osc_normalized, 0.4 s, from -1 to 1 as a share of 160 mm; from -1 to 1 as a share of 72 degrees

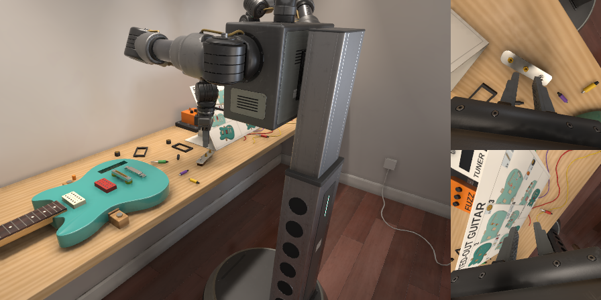R 400 -351 309, 0 1 -100, -74 -67 0, 28. L 328 27 80, 0 1 -100, -55 83 1, 25. Base. Camera -387 849 560, 54 -72 -43, -79 -61 3

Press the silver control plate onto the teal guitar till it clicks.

[0.000, 0.000, 0.000, 0.000, 0.000, 0.000, 0.49, -0.002, -0.004, -0.018, 0.000, 0.000, 0.000, 0.55, 0.000, 0.000, 0.000]
